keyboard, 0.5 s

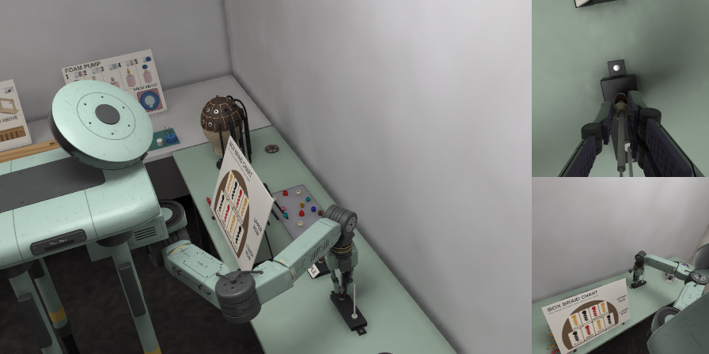R 110 1246 1216, 0 100 0, 98 0 20, 16. Base. Camera 2096, -5 57 82, 100 9 0

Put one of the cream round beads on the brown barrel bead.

> z13
